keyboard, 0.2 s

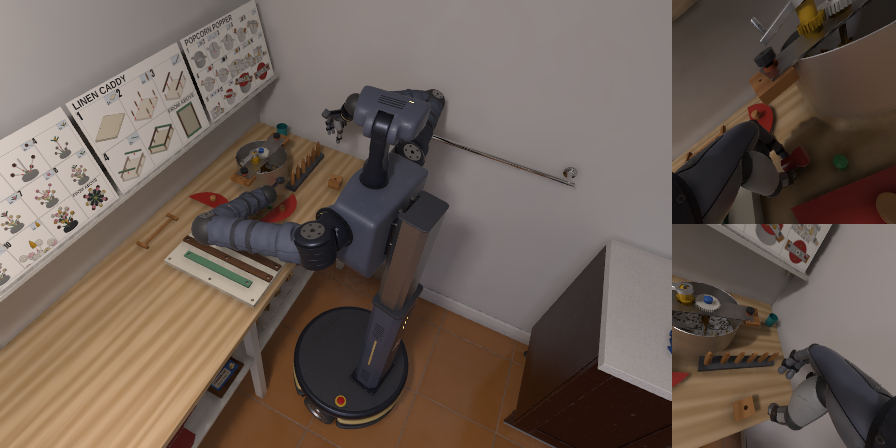R 59 967 1307, 0 100 -1, -43 0 90, 45, tips 15 17 124, 24 77 125, 6 77 125, -10 40 66, -21 39 59. L -255 1218 1125, -1 99 12, 83 7 -55, 6, tips 15 -32 124, 15 -61 125, 7 -45 63, -10 -43 56, -22 -42 51. Base. Camera 2090, 5 75 66, 100 -7 0

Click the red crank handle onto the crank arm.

L> a8 f1 s5 e8 x6
